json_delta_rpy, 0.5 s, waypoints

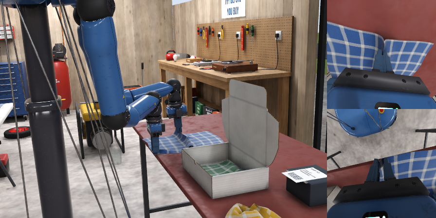R 313 88 20, 0 0 -100, 6 100 0, 17. L 478 252 42, 9 1 -100, 100 -1 9, 2. Base. Camera -20 -1316 527, 25 94 -22, 96 -27 -5

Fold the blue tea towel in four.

{"right": {"position": {"x": 6.5, "y": -0.5, "z": 23.6}, "rotation": {"roll": 0.0, "pitch": 0.0, "yaw": -3.6}, "grip": 0.25}, "left": {"position": {"x": -0.2, "y": 0.0, "z": 0.1}, "grip": 0.00}, "base": {"forward": 0.1, "left": 0.1, "turn_left": 0.0}}
